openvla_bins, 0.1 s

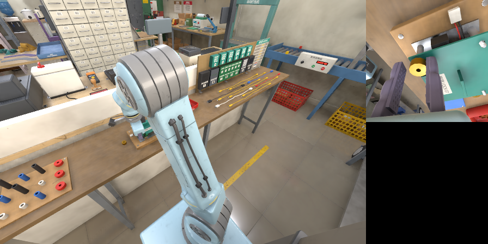R -211 48 648, 0 74 68, -47 -60 65, 28. Base. Camera 541, 0 -74 -67

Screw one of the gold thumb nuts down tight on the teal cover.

128 124 125 128 127 127 121 128 128 128
